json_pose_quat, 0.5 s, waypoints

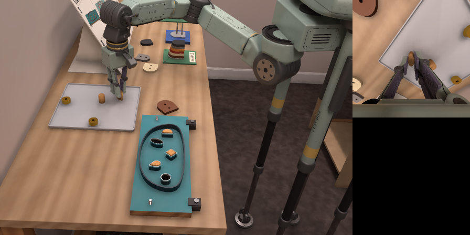R 714 -60 44, 0 0 -100, 86 51 0, 15. Base. Camera 740 936 687, -17 -78 -60, -98 17 6
{"arm": {"position": [0.714, -0.060, 0.044], "rotation": [0.002, 0.497, 0.868, 0.000], "gripper": 0.015}, "base": [0.000, 0.000, 0.000]}

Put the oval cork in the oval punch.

{"arm": {"position": [0.707, -0.039, 0.092], "rotation": [-0.001, 0.493, 0.870, -0.003], "gripper": 0.008}, "base": [-0.001, 0.000, 0.000]}
